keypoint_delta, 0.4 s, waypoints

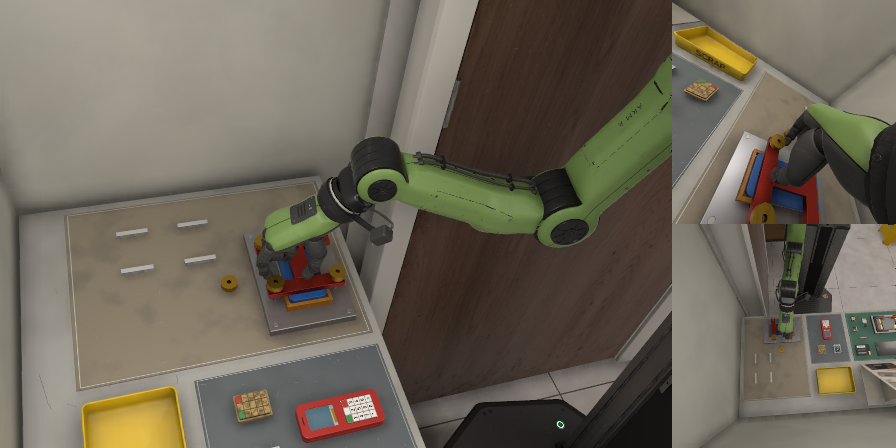R 21 825 634, 0 100 0, -99 0 -11, 24, tips 15 21 124, 14 77 125, 6 44 74, -10 40 66. Base. Camera 1706, 8 74 66, 99 -11 0

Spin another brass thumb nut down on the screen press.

R518500497496500501505500501t500500500i501492500m500500500r500500500
